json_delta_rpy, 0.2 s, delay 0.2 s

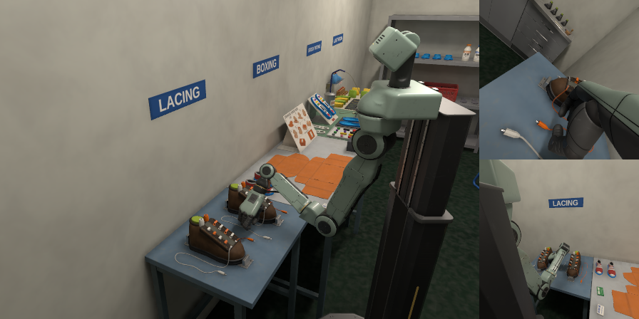R 494 -188 72, 12 -7 -99, 57 82 1, 9, tips 22 36 128, 24 74 130, 8 53 89, -13 48 79. Base. Camera 508 1066 1002, 2 -90 -43, -100 -2 -1

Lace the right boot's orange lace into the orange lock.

{"arm": {"position": {"x": -0.3, "y": 0.3, "z": -3.1}, "rotation": {"roll": 0.1, "pitch": -0.2, "yaw": 0.9}}}
